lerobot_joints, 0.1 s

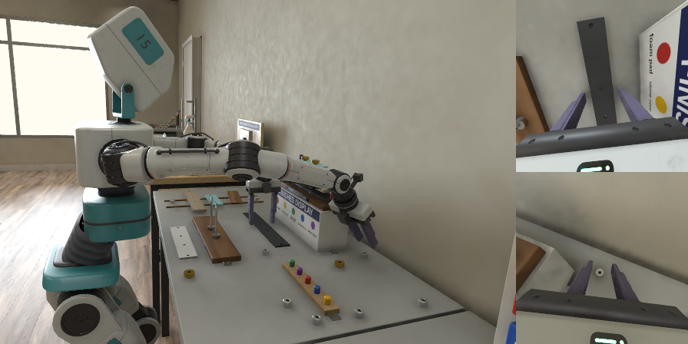R joints 100 36 -125 48 -60 37 -6, 757 -372 64, 61 10 -79, 17 -99 0, 45. L joints 87 0 -91 50 -92 88 -44, 565 0 23, 0 0 -100, 100 -9 0, 79. Torso joints 303. Base. Camera -3 -1174 477, 41 89 -20, 91 -41 4
{"right_j1.pos": 99.6, "right_j2.pos": 36.1, "right_j3.pos": -124.6, "right_j4.pos": 47.9, "right_j5.pos": -60.2, "right_j6.pos": 36.8, "right_j7.pos": -6.3, "right_grip.pos": 35, "left_j1.pos": 87.4, "left_j2.pos": -0.3, "left_j3.pos": -90.7, "left_j4.pos": 50.3, "left_j5.pos": -91.5, "left_j6.pos": 88.0, "left_j7.pos": -44.2, "left_grip.pos": 61, "t1.pos": 302.8, "forward.pos": 0.0, "left.pos": 0.0, "turn_left.pos": 0.0}

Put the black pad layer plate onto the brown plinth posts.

{"right_j1.pos": 99.5, "right_j2.pos": 36.0, "right_j3.pos": -124.5, "right_j4.pos": 47.8, "right_j5.pos": -60.1, "right_j6.pos": 36.9, "right_j7.pos": -6.4, "right_grip.pos": 35, "left_j1.pos": 86.4, "left_j2.pos": -0.3, "left_j3.pos": -91.2, "left_j4.pos": 50.3, "left_j5.pos": -92.2, "left_j6.pos": 86.8, "left_j7.pos": -44.1, "left_grip.pos": 61, "t1.pos": 302.9, "forward.pos": 0.1, "left.pos": 0.0, "turn_left.pos": 0.0}
